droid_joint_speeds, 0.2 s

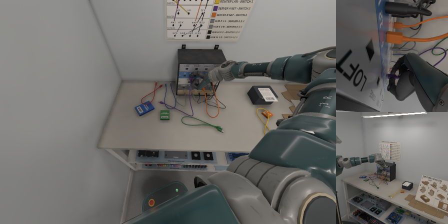R joints -61 110 27 87 -13 27 -75, 604 -365 172, 82 57 -8, -14 5 -99, 0, tips 15 36 106, 19 56 109, 7 45 63, -10 43 56, -22 42 51. Torso joints 722. Base. Camera 119 -33 632, 53 -21 -82, -37 -93 0

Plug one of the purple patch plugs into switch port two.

[0.02, -0.01, -0.01, 0.01, -0.01, -0.01, 0.01, 0.99, -0.009, -0.040, 0.015, -0.010, 0.040, 0.020, 0.000, 0.000, 0.000, 0.000, 0.000, 0.000, 0.000, 0.000, 0.000, 0.000, 0.000, 0.000, 0.00]
